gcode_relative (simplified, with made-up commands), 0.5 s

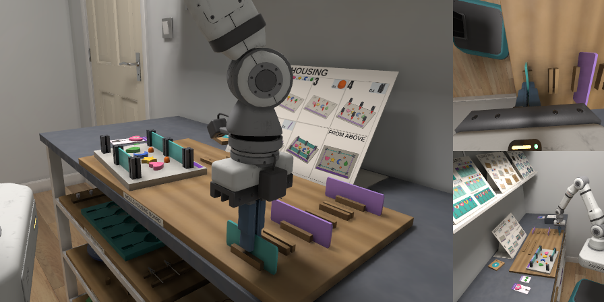R 456 -131 49, -1 0 -100, 96 27 -1, 3. Camera 241 -497 305, 41 86 -29, 90 -43 2

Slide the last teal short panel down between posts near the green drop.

G91 G1 X-5.1 Y20.4 Z62.4 A0.0 B-0.1 C-0.2 S0.0
